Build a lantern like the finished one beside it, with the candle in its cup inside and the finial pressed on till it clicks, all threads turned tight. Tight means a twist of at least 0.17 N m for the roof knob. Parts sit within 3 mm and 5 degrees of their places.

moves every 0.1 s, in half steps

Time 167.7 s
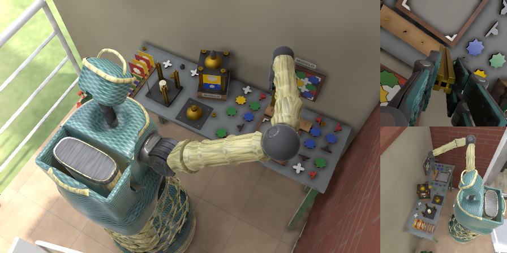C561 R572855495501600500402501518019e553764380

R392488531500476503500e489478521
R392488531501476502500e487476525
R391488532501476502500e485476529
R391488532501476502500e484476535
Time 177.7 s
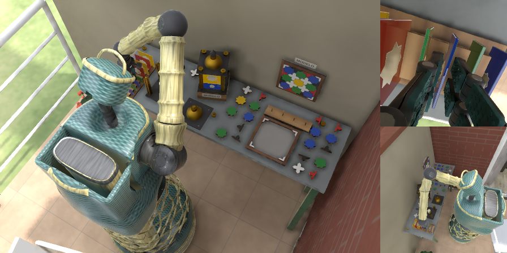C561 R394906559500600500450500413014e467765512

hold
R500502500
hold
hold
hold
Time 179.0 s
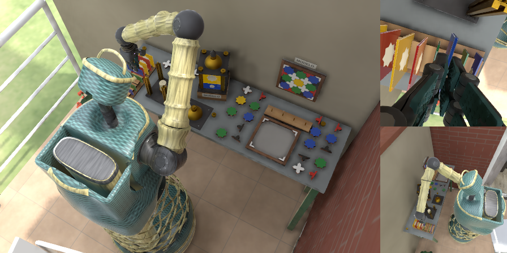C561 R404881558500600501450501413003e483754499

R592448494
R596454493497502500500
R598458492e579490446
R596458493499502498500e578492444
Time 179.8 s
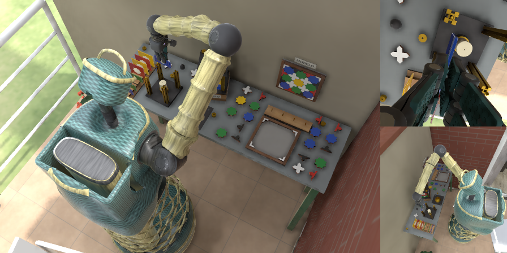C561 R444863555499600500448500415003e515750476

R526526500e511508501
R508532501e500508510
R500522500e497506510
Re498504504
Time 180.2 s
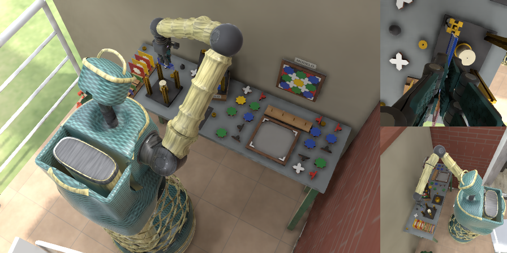C561 R446868555500600500448500415003e516752477

hold
hold
R500510500499500498500
R500518500
R500522500
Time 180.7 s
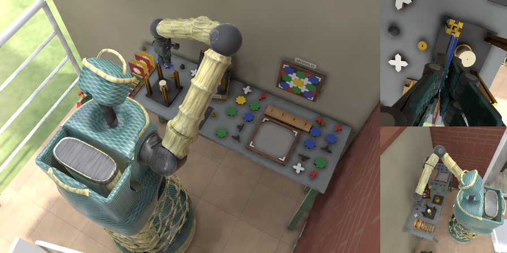C561 R446870555501600500448500415003e515752478

R500518500500502500500
R500512500
hold
hold
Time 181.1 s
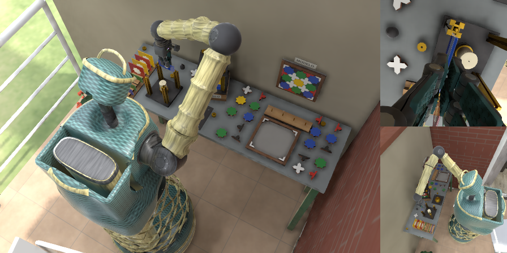C561 R446872555500600500447500415003e515752479

hold
hold
R499518498
R499538498e499514518
R498564501e497522532
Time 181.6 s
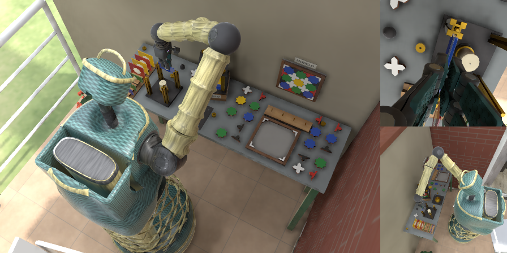C561 R446877555501600500447500415003e515754480

R501582502e492528542
R500592500e487530545
R498588501503498500500e486530544
R500578500e485528539
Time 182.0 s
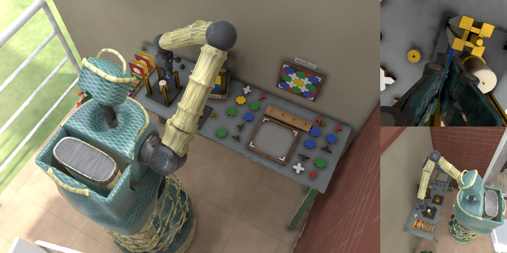C561 R446896555500600500448500415003e512760490

R499564498e486524531
R499544498500500500500
R500528500
R500514500
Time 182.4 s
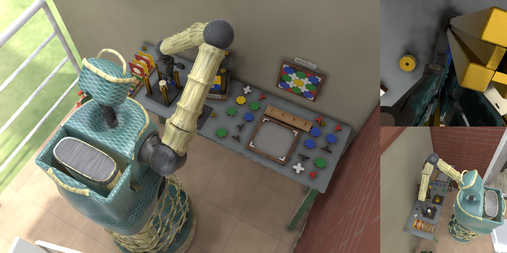C561 R446904555500600500448500415003e510764495

hold
hold
R500502500500500500510
R500502500500500500508
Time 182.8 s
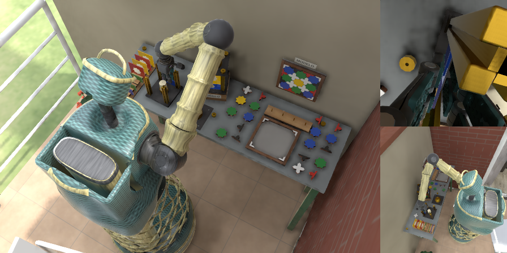C561 R446905555500600500448501415016e510764496

hold
hold
R499494498
R500480500
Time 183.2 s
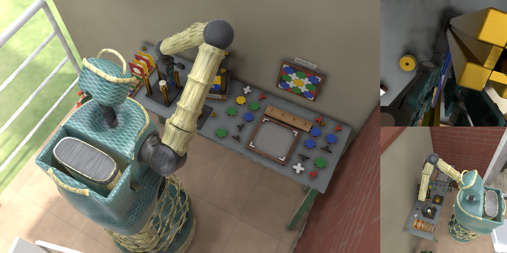C561 R446904555500600500448501415014e510764495

R500454500
R500428500e516472462
R499408498e521468453
R500400500e519466450
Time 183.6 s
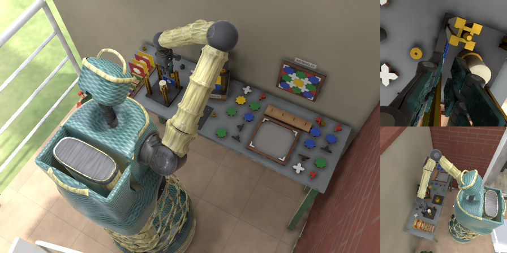C561 R446887555500600501448501415014e513758487

R494412499e510470457
R486432498e501478469
R466458496e484484490
R443482492e465486510
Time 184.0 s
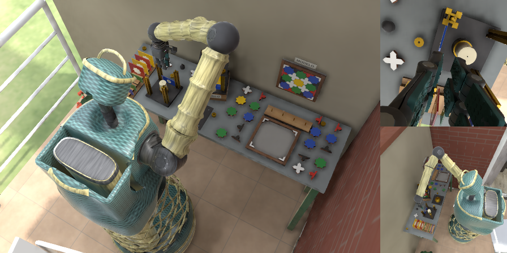C561 R441873554500600501448501415014e513753480

R420496489e447486523
R403502487500498500500e435488530
R395504483e428490531
R395506483e427492529
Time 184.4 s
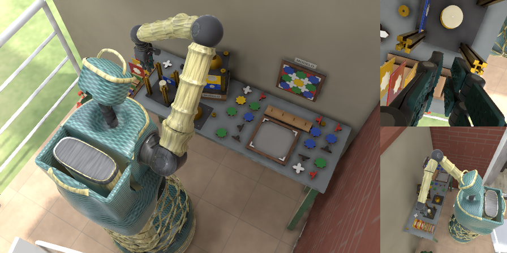C561 R421874551501600501449501414014e500750486

R398504483e427494529
R395504483498498501500
R398512483
R404524484
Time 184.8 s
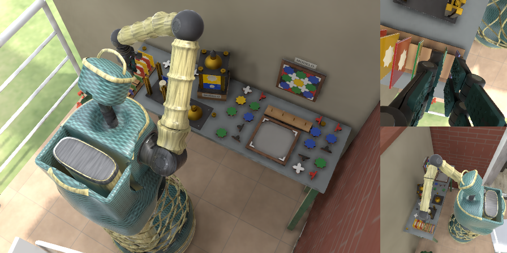C561 R398875547501600500449500414014e482748492

R419540487501498502500
R441558490e441520536
R462570494e453528537
R480580498e460530536
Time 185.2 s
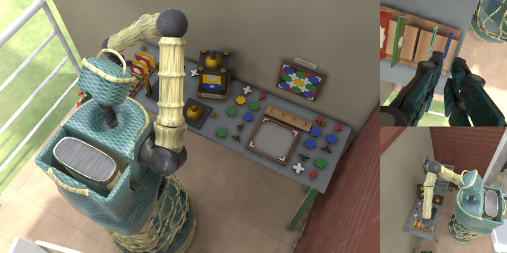C561 R387888546501600500450500413014e468752500

R492572499
R499554498
R502532499
R502514499
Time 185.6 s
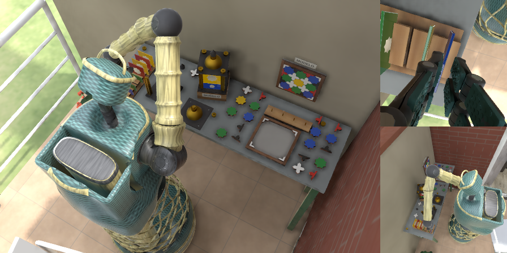C561 R386898546500600500450500413014e462757505

hold
hold
hold
R500512500
R500522500
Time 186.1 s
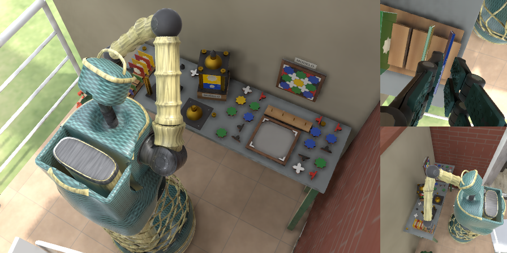C561 R386899545500600500450500413014e462757505

R500530500e506524521
R500532500e521536530
R501530502e511530524
R501524502e497514512
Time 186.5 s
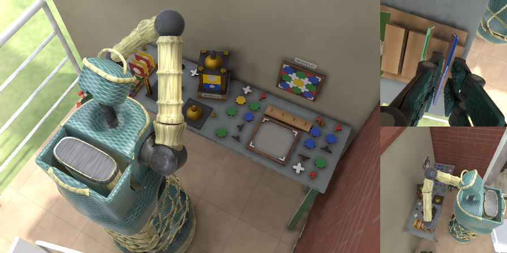C561 R386905546500600500450500413014e464763510

Re494506505
hold
R500502500
R500502500500500500486
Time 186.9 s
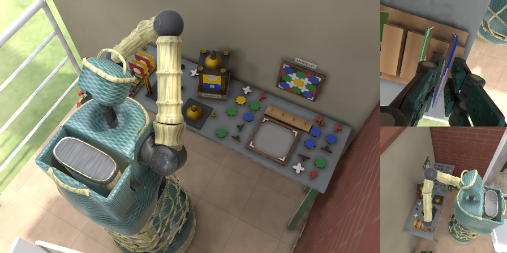C561 R386906546500600500450500413014e463763510

R499502498
hold
hold
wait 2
R500488500
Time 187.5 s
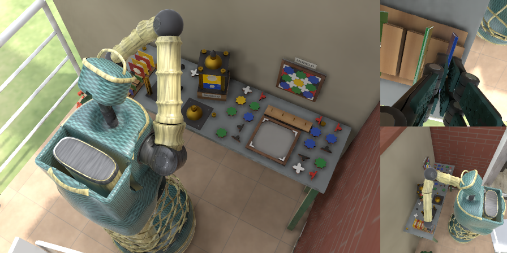C561 R386906546500600500450501413003e463763510

R500470500
R500446500
R502426499e535472470
R508408497e547466463
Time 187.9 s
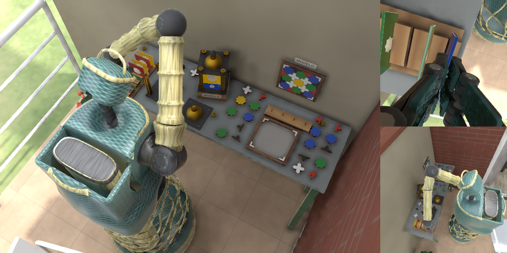C561 R386895546500600501450501413003e468758506

R521402494e557462456
R541408488e566462448
R559422482500502500500e575466444
R578438477500504500500e583472440
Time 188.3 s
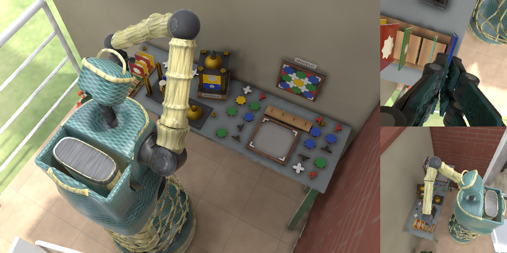C561 R394875543500600501449501414003e482750494

R590454473497504500500
R596464471
R596468471499504498500
R596470471e582490433
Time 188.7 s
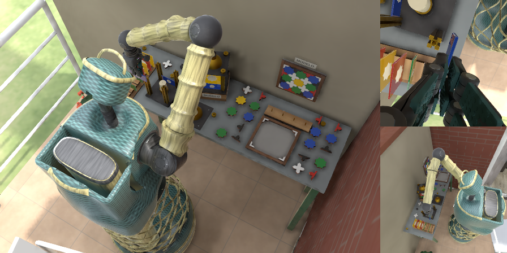C561 R414866537500600501447500415003e500745480

R590474473e580498437
R572494479499502498500e558504454
R550516486
R525530493
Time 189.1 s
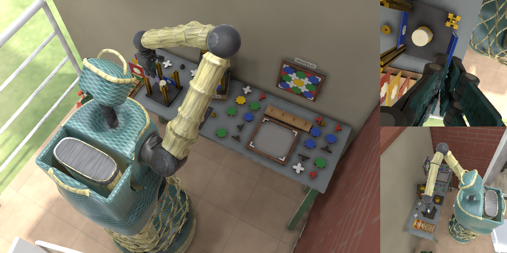C561 R430863532500600501446500416003e514746470

R509534498
R502524499
R500510500
hold
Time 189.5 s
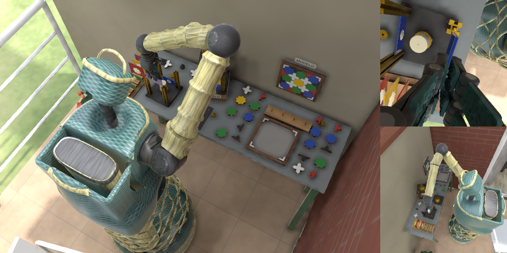C561 R432868532501600500446500416003e513746471

hold
R498508501503502500500
R498516501
R499520498502500499500
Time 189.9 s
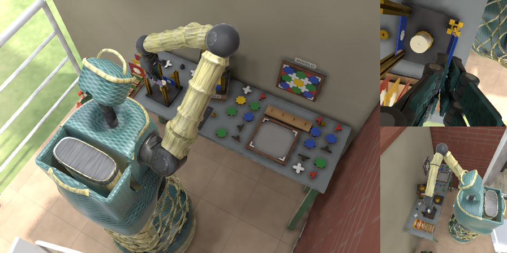C561 R432869532500600501445501416003e512746471

R500520500502500499500
hold
hold
hold
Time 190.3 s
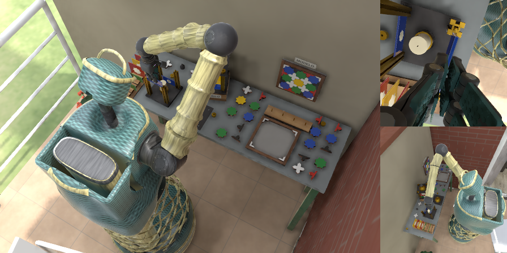C561 R432872532501600502445502416003e511746472

hold
R500520500e500508513
R500540500e494512525
R500564500e484516538
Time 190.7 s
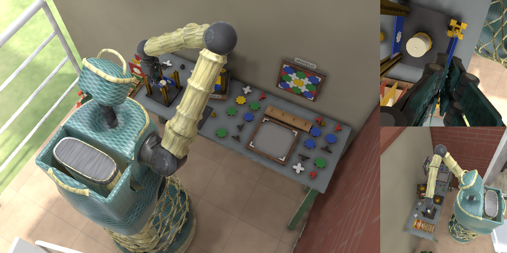C561 R432877532501600502445502416003e511747475

R498582501e474520548
R500590500e469524555
R500588500e466524554
R499578498e467522549
